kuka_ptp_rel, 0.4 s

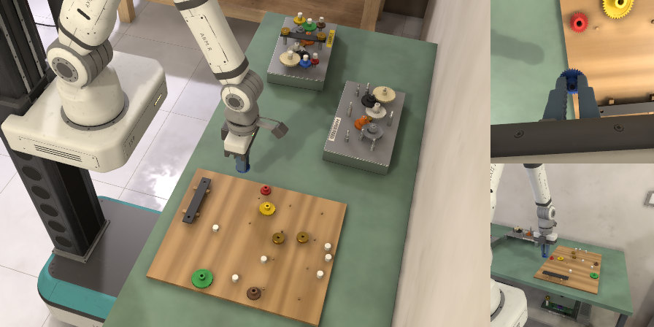R joints 5 24 130 0 26 -5, 453 -37 925, 0 0 -100, -1 -100 0, 12. Torso joints 545. Base. Camera 714 -822 1893, -20 62 -76, 95 31 0

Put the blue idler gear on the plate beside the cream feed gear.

PTP_REL {A1 -10.72, A2 2.68, A3 -9.68, A4 -0.11, A5 6.91, A6 10.84}
GRIP(0.0)
